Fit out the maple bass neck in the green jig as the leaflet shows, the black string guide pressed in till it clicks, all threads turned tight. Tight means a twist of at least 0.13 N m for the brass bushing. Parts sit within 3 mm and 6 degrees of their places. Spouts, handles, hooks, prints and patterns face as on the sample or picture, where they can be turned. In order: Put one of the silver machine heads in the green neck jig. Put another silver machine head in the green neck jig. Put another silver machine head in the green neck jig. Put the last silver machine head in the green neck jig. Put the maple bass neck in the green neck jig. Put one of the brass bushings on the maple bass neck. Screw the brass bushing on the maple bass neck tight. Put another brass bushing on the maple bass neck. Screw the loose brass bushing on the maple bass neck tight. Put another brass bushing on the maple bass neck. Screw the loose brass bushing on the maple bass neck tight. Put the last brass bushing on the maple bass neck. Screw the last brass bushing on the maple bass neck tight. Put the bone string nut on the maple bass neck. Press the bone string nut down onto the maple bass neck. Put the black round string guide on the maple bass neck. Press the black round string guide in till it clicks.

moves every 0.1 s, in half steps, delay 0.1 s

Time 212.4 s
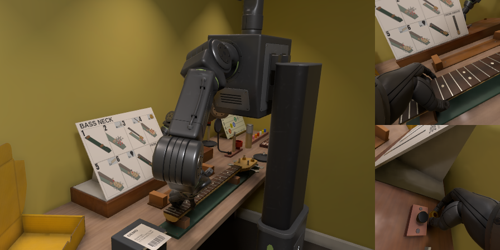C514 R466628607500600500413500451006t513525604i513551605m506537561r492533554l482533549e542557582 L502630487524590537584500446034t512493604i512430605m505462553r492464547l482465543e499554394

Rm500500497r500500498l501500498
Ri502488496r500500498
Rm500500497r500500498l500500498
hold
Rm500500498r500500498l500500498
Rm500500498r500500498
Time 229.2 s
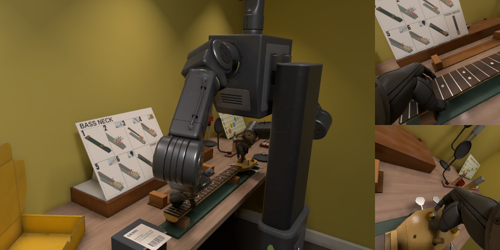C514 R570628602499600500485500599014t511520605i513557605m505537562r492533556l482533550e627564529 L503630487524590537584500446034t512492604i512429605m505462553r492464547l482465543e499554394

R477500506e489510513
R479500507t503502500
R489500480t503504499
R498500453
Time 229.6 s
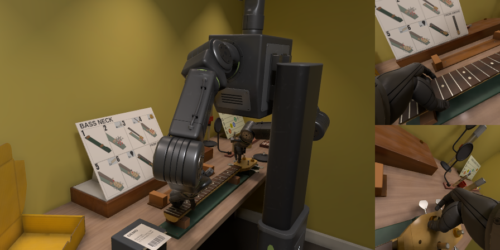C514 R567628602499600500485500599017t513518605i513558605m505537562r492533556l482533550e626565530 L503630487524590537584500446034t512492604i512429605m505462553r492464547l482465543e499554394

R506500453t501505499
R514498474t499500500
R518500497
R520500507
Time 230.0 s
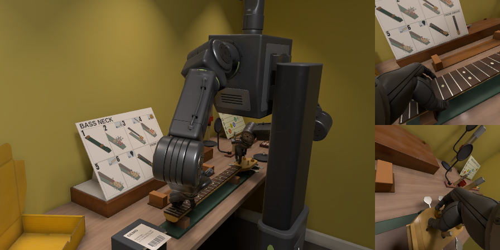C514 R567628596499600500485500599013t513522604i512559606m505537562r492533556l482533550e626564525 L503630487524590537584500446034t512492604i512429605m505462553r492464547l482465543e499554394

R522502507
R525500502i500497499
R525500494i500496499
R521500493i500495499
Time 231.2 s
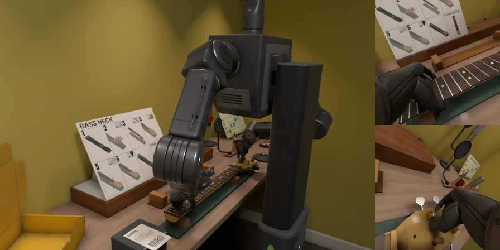C514 R570628602499600500485500599014t511520604i513557605m505537562r492533556l482533550e628564530 L503630487524590537584500446034t512492604i512429605m505462553r492464547l482465543e499554394

R479500505t502502500
R481500507t503503500
R489500480e497500488
R498500453t502505500e503492464
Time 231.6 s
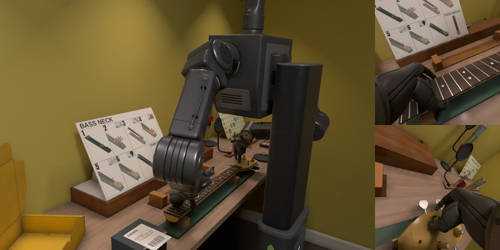C514 R567628602499600500485500599016t513518605i513558606m505537562r492533556l482533550e625565530 L503630487524590537584500446034t512492604i512429605m505462553r492464547l482465543e499554394

R506500453e509486463
R512498474t499500500e511488479
R518500497
R520500507
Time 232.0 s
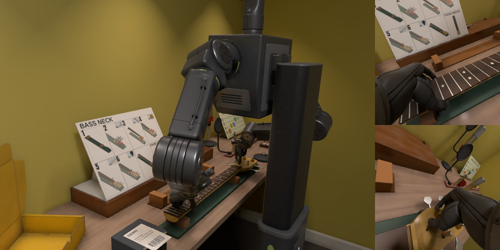C514 R567628596499600500485500599013t513522605i513559606m505537562r492533556l482533550e626564526 L503630487524590537584500446034t512492604i512429605m505462553r492464547l482465543e499554394

R524500506i499498499
R525500502i499497499
R525500494
R521500493i500494499
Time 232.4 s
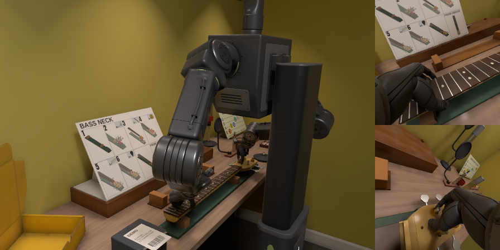C514 R570628597499600500485500599015t513521605i512561606m505537562r492533556l482533550e628563526 L502630487524590537584500446034t512492604i512429605m505462553r492464547l482465543e499554394

R511500520
R502500549i501493499
R494500549i501494499
R487500528i500499500
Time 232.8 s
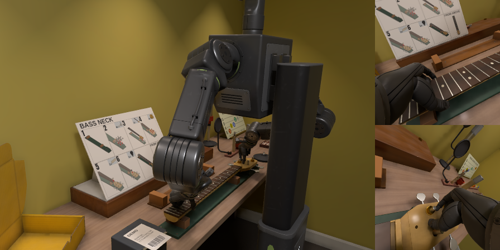C514 R572629600499600500485500599012t513521605i513556605m505536562r492533556l482533550e629562527 L503630487524590537584500446034t512492604i512429605m505462553r492464547l482465543e499554394

R483500504i500502501
R479500491
R477500491i500502500
R477500498
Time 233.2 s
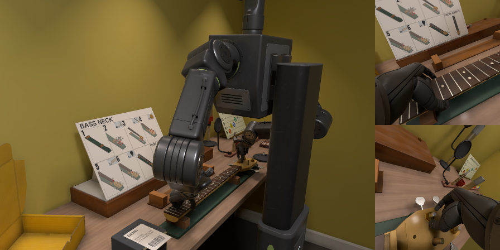C514 R570629602499600500485500599014t511520605i513557606m505536562r492533556l482533550e628563530 L503630487524590537584500446034t512492604i512429605m505462553r492464547l482465543e499554394

R479500507t503501500
R481500507t503502499
R489500480t504504499
R496500452e503492462
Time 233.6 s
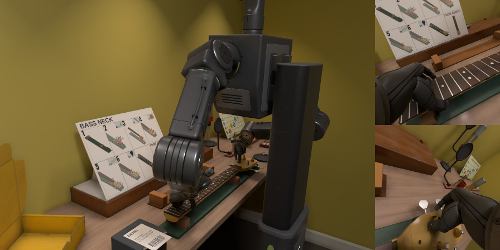C514 R567629602499600500485500599017t512517605i513558605m505537562r492533556l482533550e626565530 L503630487524590537584500446034t512492604i512429605m505462553r492464547l482465543e499554394

R506500453t501505499
R514498474t499501500
R520500497t498499500
R521500509
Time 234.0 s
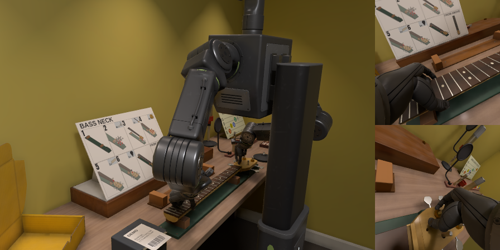C514 R567629596499600500485500599012t514523604i513559605m505537562r492533556l482533550e626564526 L503630487524590537584500446034t512492604i512429605m505462553r492464547l482465543e499554394

R522502507i499498500
R525500502i499497500
R525500492i499496500
R521500493i500494499
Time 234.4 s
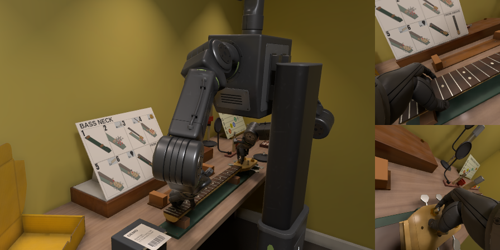C514 R570629597499600500485500599015t513521604i513561606m505537562r492533556l482533550e628562526 L502630487524590537584500446034t512492604i512429605m505462553r492464547l482465543e499554394

R511500520i500493499
R502500549i501492499
R494500549i501494499
R487500528i500500499
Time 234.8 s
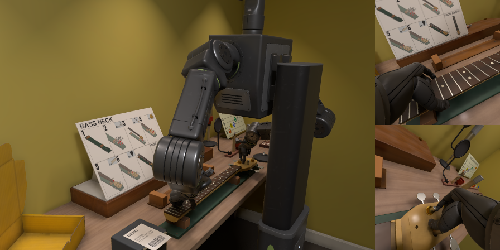C514 R572629600499600500485500599012t513521604i513555605m505536562r492533556l482533550e629562527 L503630487524590537584500446034t512492604i512429605m505462553r492464547l482465543e499554394

R483500504i500503500
R480500493
R477500491t502501501
R477500498
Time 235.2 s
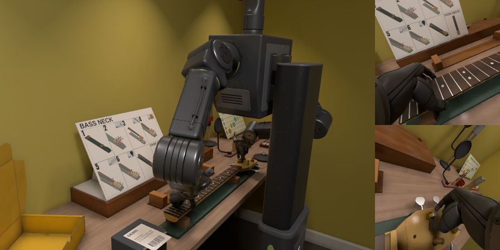C514 R570629602499600500485500599014t511520604i513557605m505537562r492533556l482533550e628563530 L503630487524590537584500446034t512492604i512429605m505462553r492464547l482465543e499554394

R479500505
R481500513t504503500
Rt504505499
Rt505507499
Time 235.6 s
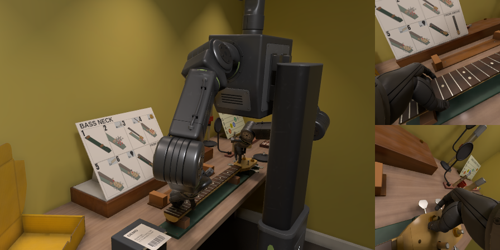C514 R567629602499600500485500599018t510516605i513557605m505537562r492533556l482533550e626565531 L503630487524590537584500446034t512492604i512429605m505462553r492464547l482465543e499554394

Rt505510499
Rt504511498
Rt500508498
hold
